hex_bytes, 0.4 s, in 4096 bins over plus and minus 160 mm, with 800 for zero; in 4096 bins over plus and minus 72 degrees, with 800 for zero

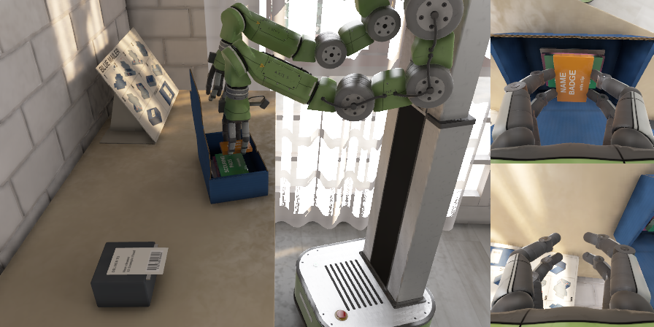R -109 614 1351, -30 95 -8, 24 0 -97, 34, tips 18 -25 146, 18 25 146, -18 25 147, -18 -24 147. L -42 649 1090, -8 100 -2, 21 0 -98, 49, tips 19 33 146, 18 -32 146, -18 -32 146, -18 33 146. Base. Camera 754, -1 55 84, 100 2 0

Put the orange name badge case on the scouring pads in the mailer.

800800800800800800BB28008008008008008008008008008008008007968079F7800800800BA4800800800800800800800800800800800800800800800
